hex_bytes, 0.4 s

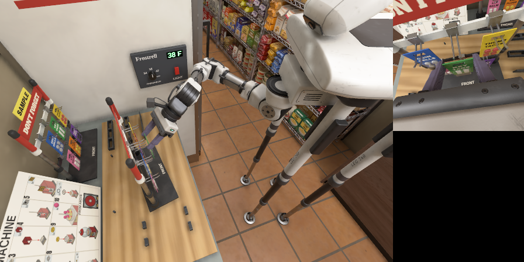R -186 539 394, -68 64 -36, -47 0 88, 55. Base. Camera 1683, -1 78 63, 100 1 0

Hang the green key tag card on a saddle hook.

8367FC865800800800846800800800
